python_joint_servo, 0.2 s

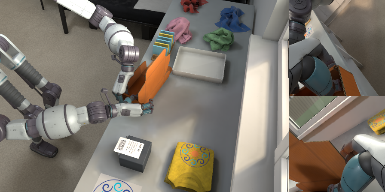R joints 47 30 -32 95 57 -27 55, 791 -41 826, 17 91 -38, 98 -18 -1, 53, tips 21 22 153, 30 95 154, 6 95 154. L joints 67 28 -53 96 68 -69 -51, 682 -21 758, 18 1 -98, 10 100 3, 4, tips 21 -42 152, 28 -65 154, 6 -68 152. Torso joints 448. Base. Camera 1067 -850 1830, -21 63 -75, 95 32 0
right.servo_j([0.823, 0.530, -0.564, 1.664, 1.002, -0.467, 0.955])
right.gripper.move(0.053)
right.move_thumb(0.021, 0.022, 0.153)
right.move_index(0.030, 0.095, 0.154)
right.move_middle(0.006, 0.095, 0.154)
left.servo_j([1.167, 0.483, -0.932, 1.669, 1.185, -1.197, -0.896])
left.gripper.move(0.004)
left.move_thumb(0.021, -0.042, 0.152)
left.move_index(0.028, -0.065, 0.154)
left.move_middle(0.006, -0.068, 0.152)
torso.move(0.448)
base.move(0.000, 0.000, 0.000)

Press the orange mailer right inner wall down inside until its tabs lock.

right.servo_j([0.825, 0.535, -0.582, 1.647, 1.018, -0.442, 0.941])
left.servo_j([1.160, 0.485, -0.923, 1.663, 1.201, -1.186, -0.912])
left.gripper.move(0.000)
left.move_thumb(0.023, -0.066, 0.143)
left.move_index(0.029, -0.046, 0.146)
left.move_middle(0.006, -0.065, 0.150)
